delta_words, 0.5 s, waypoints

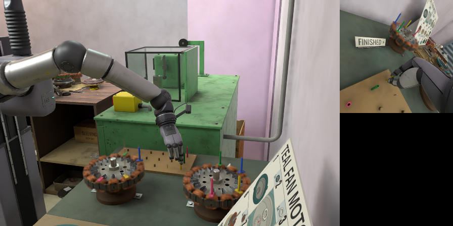R 20 415 809, 17 99 3, 15 0 -99, 0, tips 12 30 105, 14 45 106, 5 37 62, -8 34 55. Base. Camera 449, -1 31 95, 100 3 0

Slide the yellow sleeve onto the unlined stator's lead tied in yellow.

R up 5t500500499i500499500m500500499r500500499 B500501500
